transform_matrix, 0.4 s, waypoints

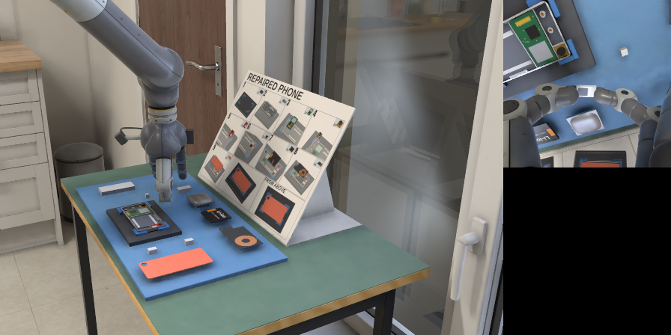R 706 68 36, 0 0 -100, 34 94 0, 18, tips 0 -23 158, 30 115 165, 0 19 161, -30 111 168. Base. Camera 408 -1069 553, 38 85 -36, 91 -40 0
matrix: -0.941 0.339 0.001 0.706 0.339 0.941 0.003 0.068 0.000 0.003 -1.000 0.036; gripper: 0.018; thumb: 0.000 -0.023 0.158; index: 0.030 0.115 0.165; middle: 0.000 0.019 0.161; ring: -0.030 0.111 0.168
base: 0.000 0.000 0.000

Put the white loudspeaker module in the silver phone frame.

matrix: -0.640 0.768 0.001 0.668 0.768 0.640 0.005 0.008 0.003 0.004 -1.000 0.046; gripper: 0.003; thumb: 0.000 -0.021 0.157; index: 0.030 0.118 0.164; middle: 0.000 0.015 0.159; ring: -0.030 0.110 0.167
